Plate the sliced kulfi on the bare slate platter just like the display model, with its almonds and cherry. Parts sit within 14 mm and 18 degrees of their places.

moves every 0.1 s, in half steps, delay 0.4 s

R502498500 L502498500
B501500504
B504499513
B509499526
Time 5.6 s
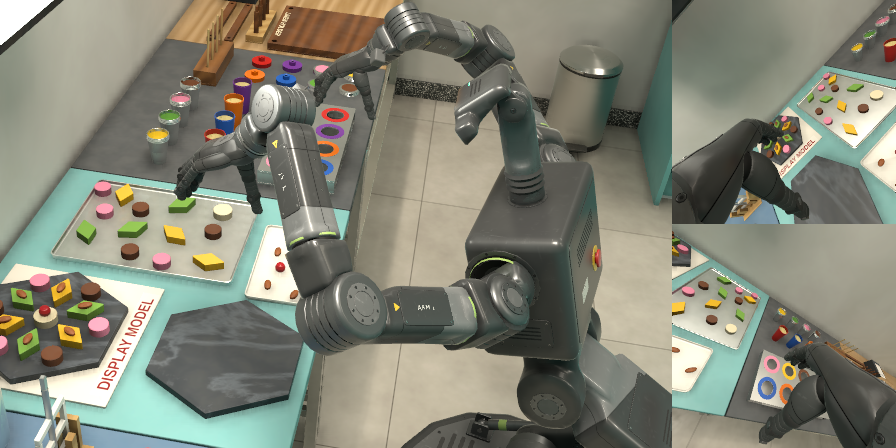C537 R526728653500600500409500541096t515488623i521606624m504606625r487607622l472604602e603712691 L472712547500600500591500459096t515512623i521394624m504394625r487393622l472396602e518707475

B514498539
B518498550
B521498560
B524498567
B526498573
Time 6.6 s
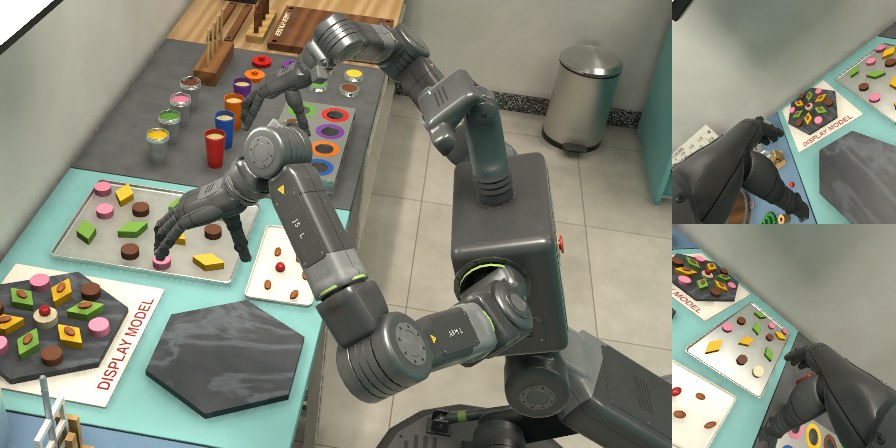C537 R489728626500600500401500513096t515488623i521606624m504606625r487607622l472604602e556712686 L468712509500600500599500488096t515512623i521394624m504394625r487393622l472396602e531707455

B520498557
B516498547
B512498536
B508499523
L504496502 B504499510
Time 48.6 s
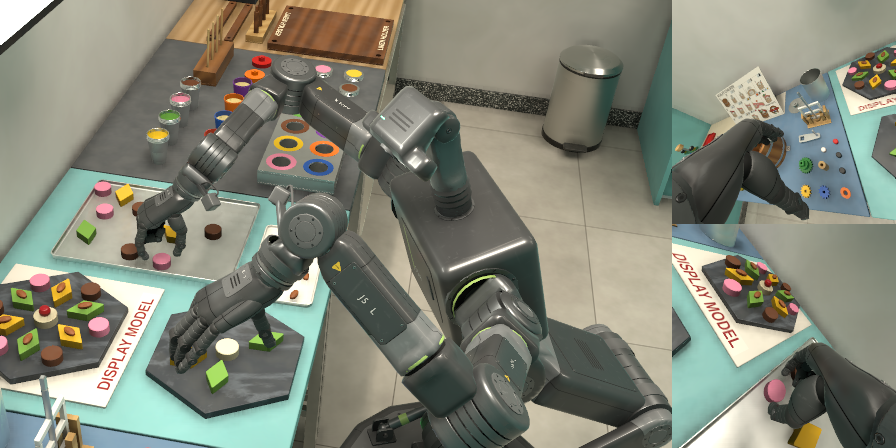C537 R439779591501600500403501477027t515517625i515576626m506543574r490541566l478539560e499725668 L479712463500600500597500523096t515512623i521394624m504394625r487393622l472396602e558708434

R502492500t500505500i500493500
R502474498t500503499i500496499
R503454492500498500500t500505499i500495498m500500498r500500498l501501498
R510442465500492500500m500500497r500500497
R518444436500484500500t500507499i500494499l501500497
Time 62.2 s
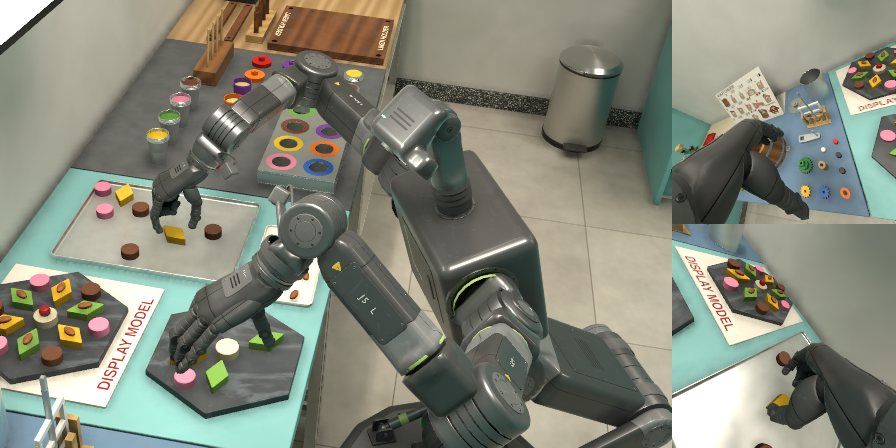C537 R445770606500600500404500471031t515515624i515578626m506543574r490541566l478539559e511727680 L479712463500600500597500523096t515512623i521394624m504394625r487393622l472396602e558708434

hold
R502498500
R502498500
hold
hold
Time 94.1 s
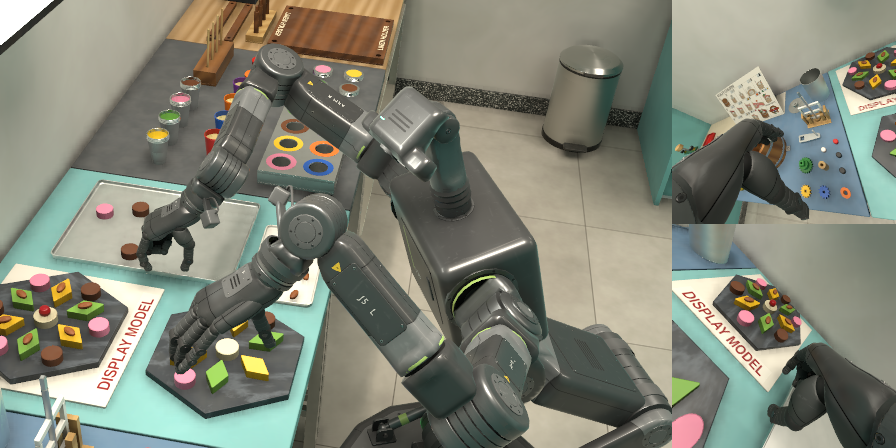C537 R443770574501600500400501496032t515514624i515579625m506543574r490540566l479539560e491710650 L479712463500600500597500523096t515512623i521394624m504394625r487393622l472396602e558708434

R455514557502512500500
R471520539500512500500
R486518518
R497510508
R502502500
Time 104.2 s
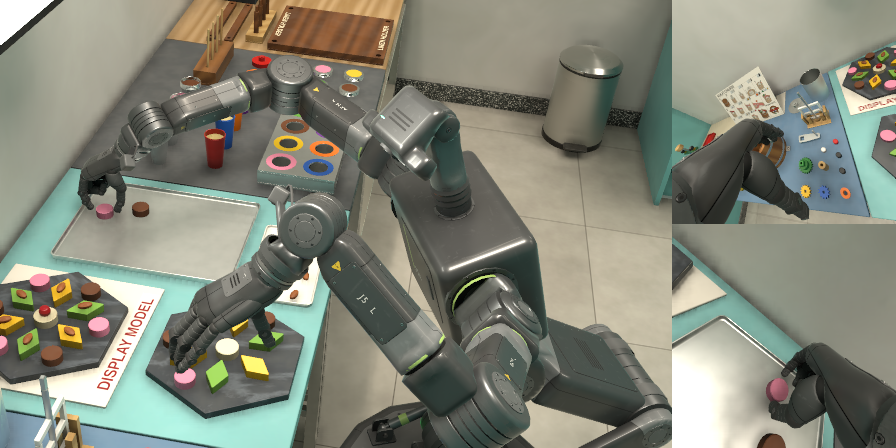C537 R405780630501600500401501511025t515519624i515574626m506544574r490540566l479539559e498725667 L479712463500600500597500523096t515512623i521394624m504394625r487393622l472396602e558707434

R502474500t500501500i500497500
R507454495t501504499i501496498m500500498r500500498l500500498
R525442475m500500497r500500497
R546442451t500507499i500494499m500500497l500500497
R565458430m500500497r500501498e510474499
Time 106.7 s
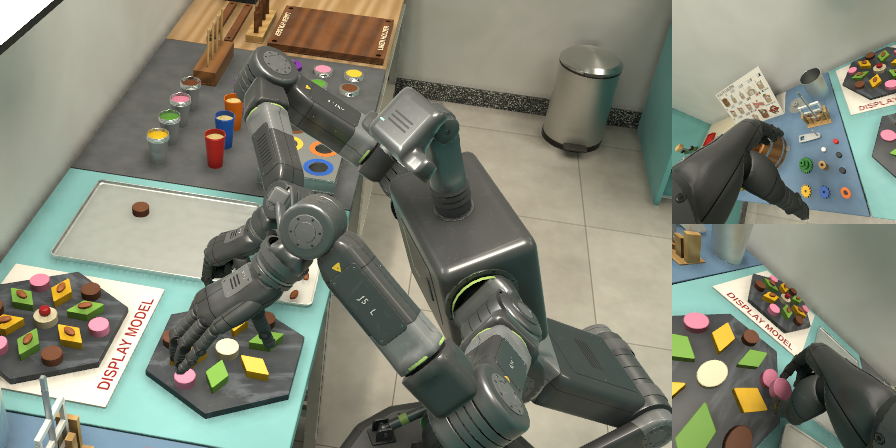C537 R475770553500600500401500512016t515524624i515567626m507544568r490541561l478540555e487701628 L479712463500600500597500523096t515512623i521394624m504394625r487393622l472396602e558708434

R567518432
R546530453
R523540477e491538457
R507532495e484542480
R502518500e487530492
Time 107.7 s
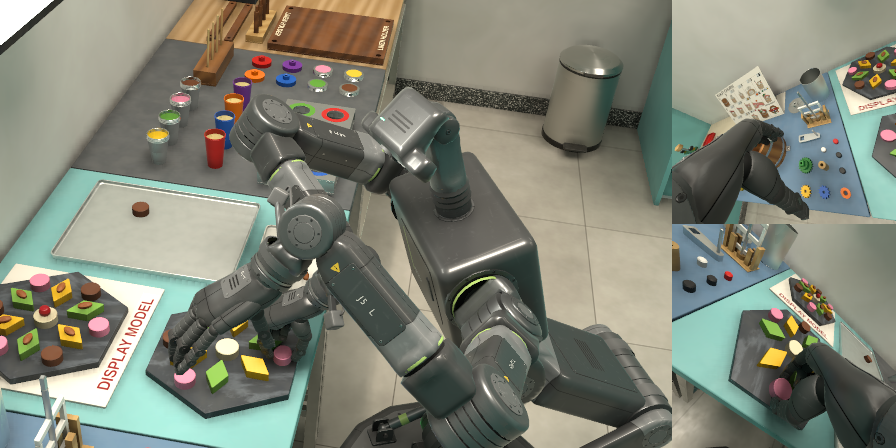C537 R499778527500600500401500512016t515524624i515567626m507544568r490541561l478540555e488705589 L479712463500600500597500523096t515512623i521394624m504394625r487393622l472396602e558708434

hold
R501498504
R501498506
hold
hold
R500498502t501504499r500500499
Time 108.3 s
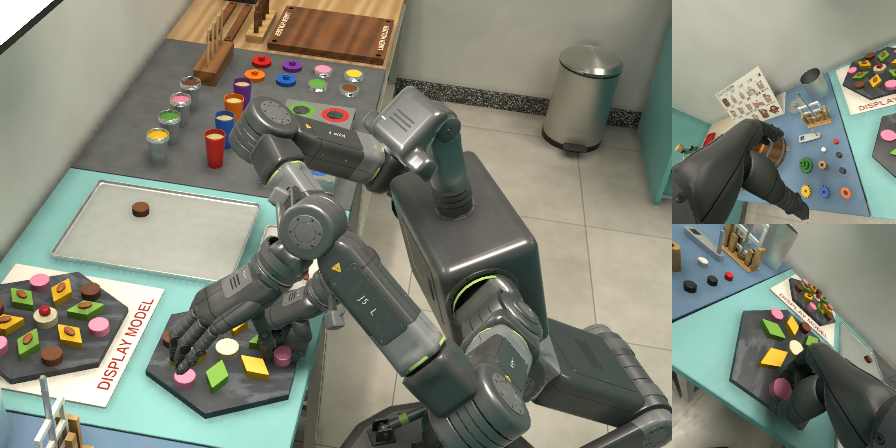C537 R499778527500600500401500512016t515524624i515567626m507544568r490541561l478540555e487705589 L479712463500600500597500523096t515512623i521394624m504394625r487393622l472396602e558707434

hold
hold
R502502500t500502500i500498500
R502504496t499500500i500501500r500500501e493516493
Rt500499500e493518493
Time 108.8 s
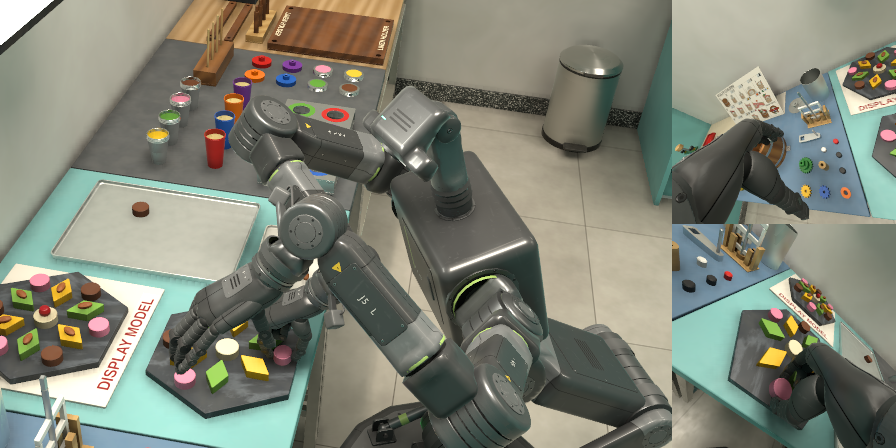C537 R499778527500600500401500512016t515524624i515567626m507544568r490541561l478540555e487705589 L479712463500600500597500523096t515512623i521394624m504394625r487393622l472396602e558707434

R502500500t500498500i500502500
Rt500498500i500502500
R502494502t500497500i500503500
R502478502t500492500i500509500m500500502r500500502l500500501
R497460508t500492500i500510500l500500502
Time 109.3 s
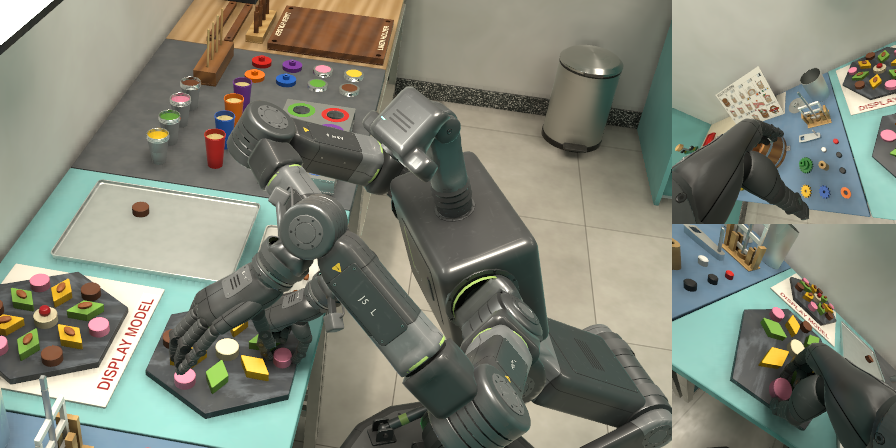C537 R499779526500600500401500512018t515523624i515568626m507544568r490541561l478540555e486708588 L479712463500600500597500523096t515512623i521394624m504394625r487393622l472396602e558707434

R478452531m500500505
R458458561r500500502l500500502
R443472584r500500502
R438488593
R436498595r500500502
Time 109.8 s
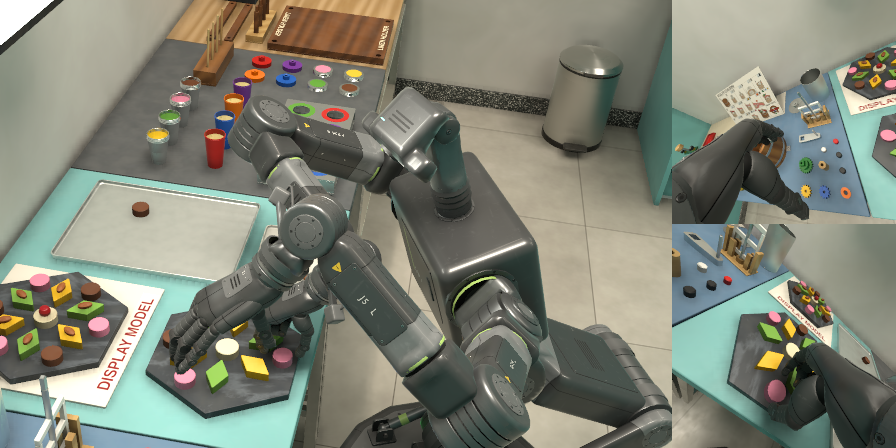C537 R498774527500600500401500512031t515515624i515578626m507544570r490541563l478540557e487706590 L479712463500600500597500523096t515512623i521394624m504394625r487393622l472396602e558707434

R438498595l501499501
R438498595
R436498593e518518615
R436498595e526522612
R436496593e533522605
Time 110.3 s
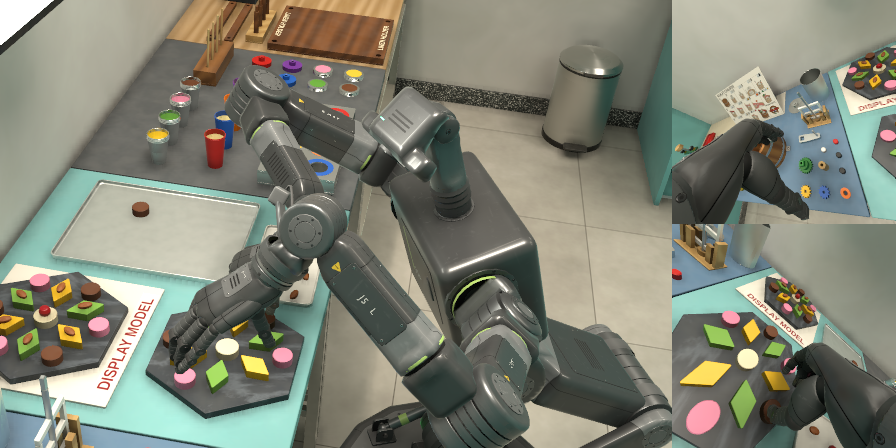C537 R483770549501600500401501512033t515514624i515580626m507544574r490541566l478540558e483705616 L479712463500600500597500523096t515512623i521394624m504394625r487393622l472396602e558708434

R436500595e534540601
R436498595e538544596
R436498595
R436496593
R436498591
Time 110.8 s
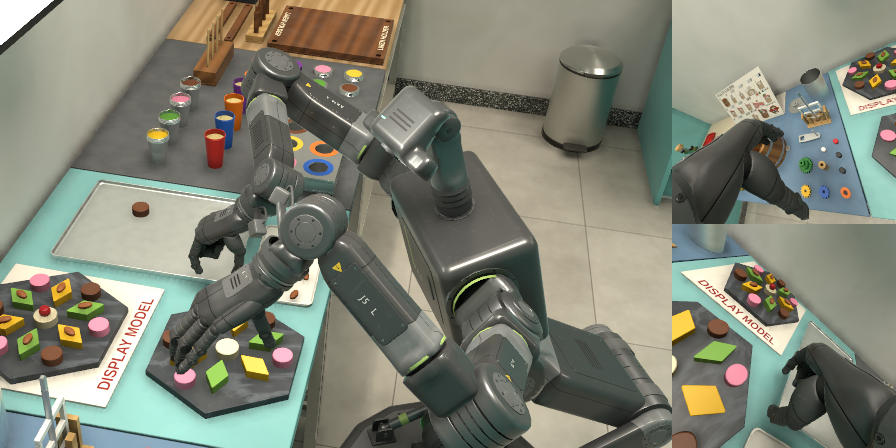C537 R466770573501600500401501511033t515514624i515580626m507544574r490541566l479539559e489711647 L479712463500600500597500523096t515512623i521394624m504394625r487393622l472396602e558708434

R436498593
R436498595
R436498593
R436498593e530514530
R438496591
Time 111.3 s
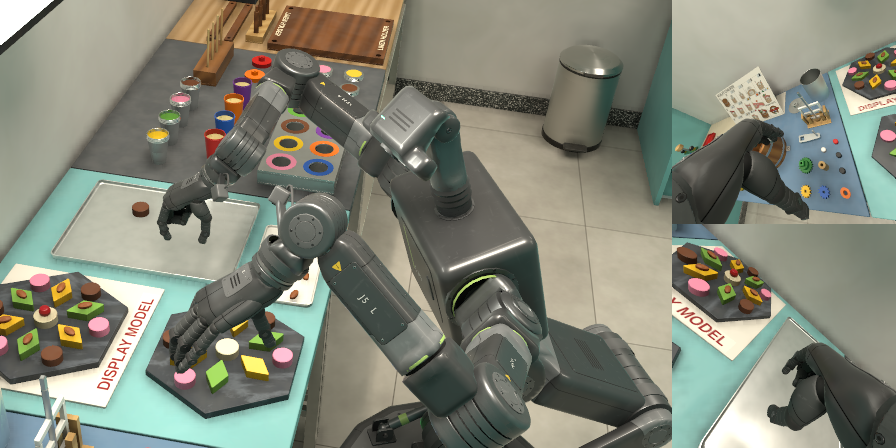C537 R449770597501600500401501512033t515514624i515580626m507544574r490541566l479539559e500721668 L479712463500600500597500523096t515512623i521394624m504394625r487393622l472396602e558708434

R438498589
R443504582
R456512565
R470520545
R487518521
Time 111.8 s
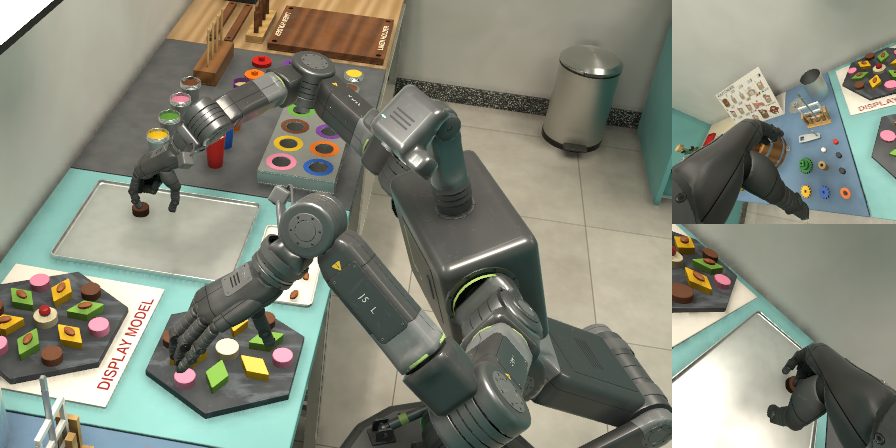C537 R432770621501600500401501512033t515514624i515580626m507544574r490541566l479539559e509726678 L479712463500600500597500523096t515512623i521394624m504394625r487393622l472396602e558707434

R497510506
R502502498
hold
R502498500
hold
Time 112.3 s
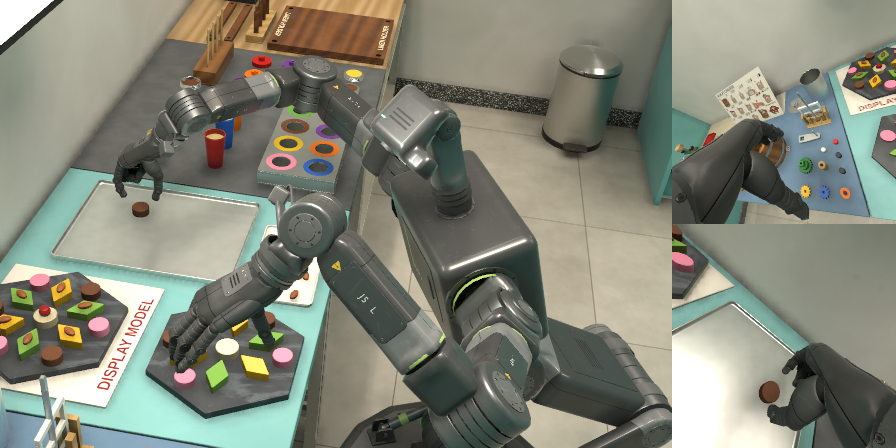C537 R423774634501600500401501512033t515514624i515580626m507544574r490541566l479539559e510730679 L479712463500600500597500523096t515512623i521394624m504394625r487393622l472396602e558707434

hold
hold
hold
R502496496
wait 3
R502516498t501505500i500495499
R502534498
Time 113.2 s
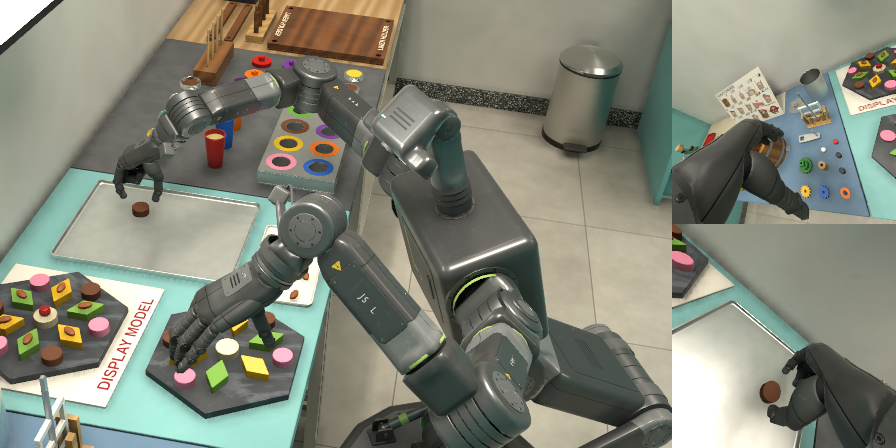C537 R423774633500600500401500512033t515514624i515580626m507544574r490541566l479539559e511730679 L479712463500600500597500523096t515512623i521394624m504394625r487393622l472396602e558707434

R502538498t500505500i500495500
R502526500t500504500i500496500
R502512500t500504500i500496500
Ri500495500
Rt500504500i500496500
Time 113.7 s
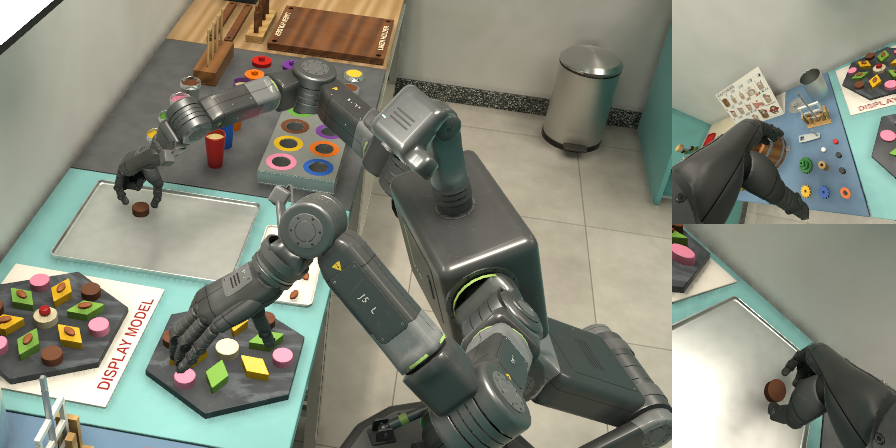C537 R423779633501600500401501512027t515517624i515575625m507544574r490541566l479539559e510731679 L479712463500600500597500523096t515512623i521394624m504394625r487393622l472396602e558707434

R502494498t500504500i500496500
R502476498t500504500i500495500
R505454493t500502499i500497499r500500499
R516440470500498500500t500503499i500496499m500500498r500500497l500500498e493476493
R532442441500494500500t500505499i500495499m500500497e488472486
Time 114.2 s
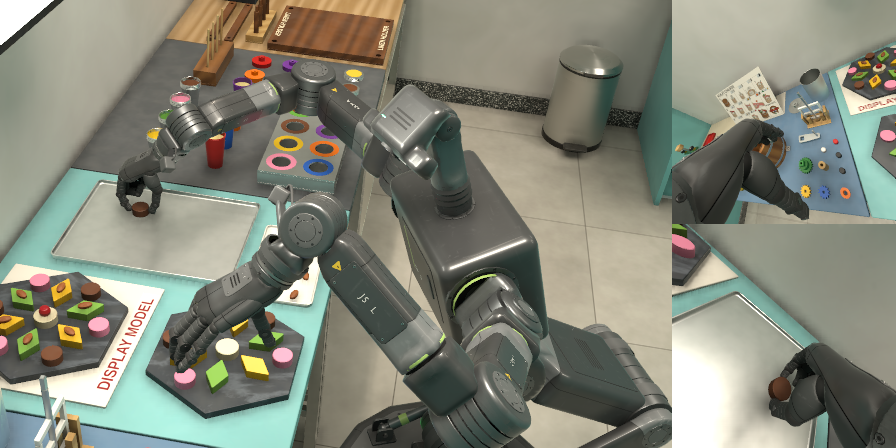C537 R423782633500600500401500512020t515522624i515570625m507544574r490541566l479539559e510732680 L479712463500600500597500523096t515512623i521394624m504394625r487393622l472396602e558707434

R543460415500492500500r500500497l500500497e482476482
R549480401500492500500m500500497r500500497l500501498e475480477
R551496398500492500500e468482470
R551498398500492500500e464480465
R551498398500492500500
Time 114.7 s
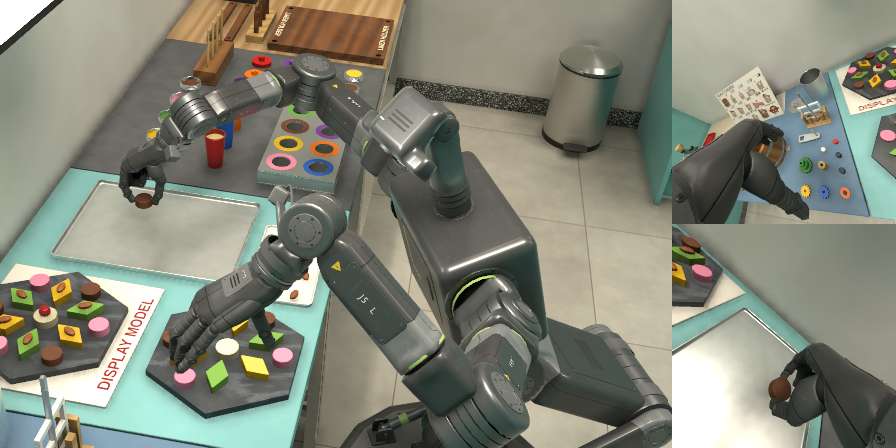C537 R427771625500600500400500509019t515523624i515569625m507544571r490541564l479539557e509728678 L479712463500600500597500523096t515512623i521394624m504394625r487393622l472396602e558708434

R551498398500492498500
R551498398500492498500
R551498398500492500500
R551498400500492500500e456476432
R551498398498492500500e459470424
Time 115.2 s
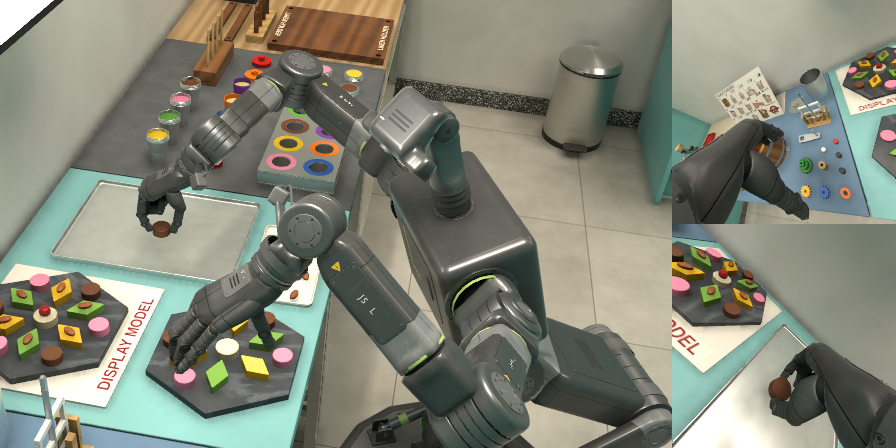C537 R440770599500600500400500502018t515523624i515569625m507544569r490541561l479540556e502723671 L479712463500600500597500523096t515512623i521394624m504394625r487393622l472396602e558708434

R551498398498492500500
R551498398500492500500
R551498400500492500500
R551498400498492500500
R551498400498492500500
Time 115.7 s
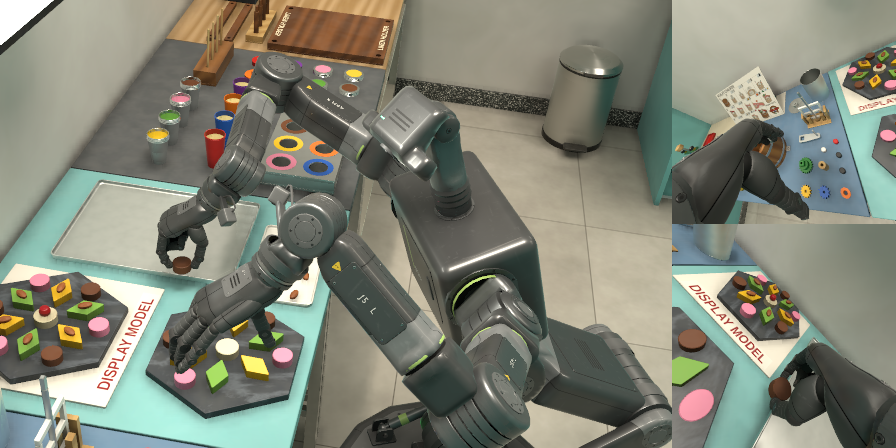C537 R452770572500600500400500495018t515523624i515569625m507544569r490541561l479540556e490717654 L479712463500600500597500523096t515512623i521394624m504394625r487393622l472396602e558707434

R549496399500492500500
R549496399500492500500e491486392
R551498402498492500500e499488395
R551498400498492500500
R551498400498492500500
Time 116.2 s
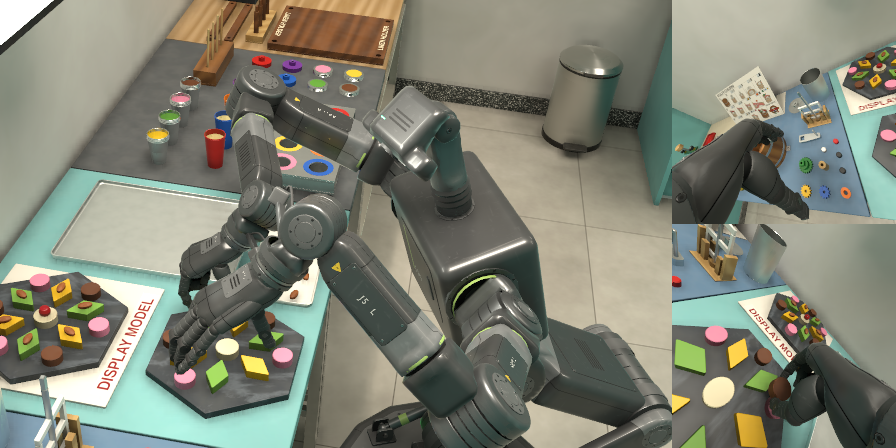C537 R465770545500600500401500488018t515523624i515569625m507544569r490541561l479540556e482712630 L479712463500600500597500523096t515512623i521394624m504394625r487393622l472396602e558707434

R548506407500492500500
R543516417500492500500
R529530443498494500500
R516540472498496500500
R505532493
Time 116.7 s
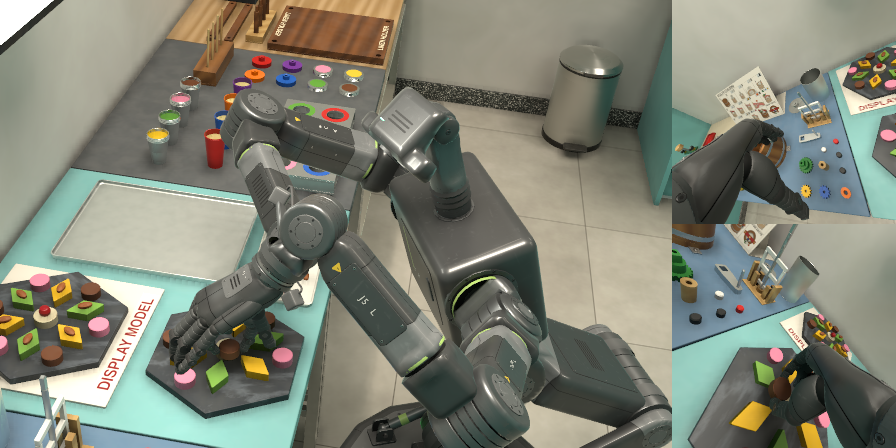C537 R478770519500600500402500481018t515523624i515569625m507544569r490541561l479540556e482710602 L479712463500600500597500523096t515512623i521394624m504394625r487393622l472396602e558708434

R502516502
R501504504
R502500502
hold
hold
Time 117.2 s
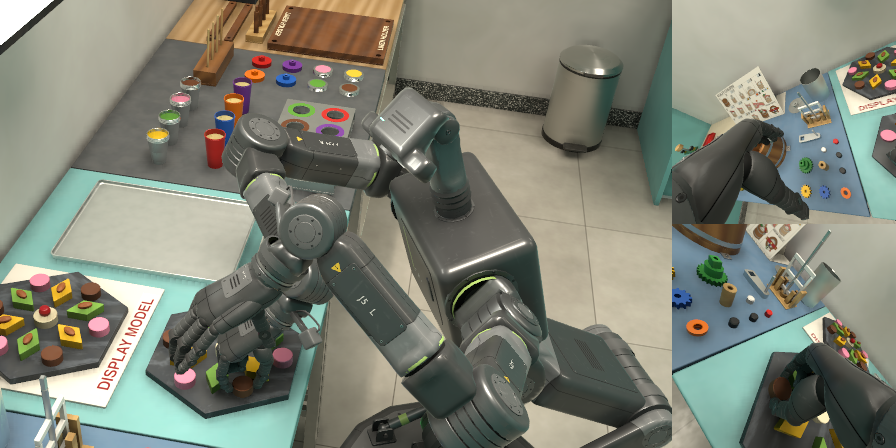C537 R483778508501600500403501477018t515523624i515569625m507544569r490541561l479540556e484714588 L479712463500600500597500523096t515512623i521394624m504394625r487393622l472396602e558708434

Rt499505499i501495499m500500499r499501499l500500499
hold
hold
R499498504
R499498506
hold
